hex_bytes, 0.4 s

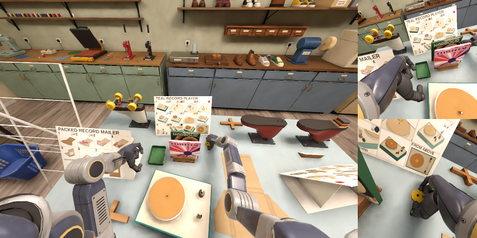R 209 741 508, -29 96 3, 8 -1 100, 18, tips 17 23 106, 17 70 107, 6 44 69, -10 40 61, -21 39 55. L -163 500 263, 40 91 5, 12 0 -99, 29, tips 16 -16 107, 16 -77 107, 7 -44 74, -10 -41 66, -21 -39 60. Base. Camera 737, 0 69 73, 100 0 0

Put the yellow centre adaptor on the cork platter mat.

8477B1718800800800D838008008008008008008008017D880B7FF7F17FA80E7F8800800800800800800B14800800800800800800800800800800800800800800800800800800
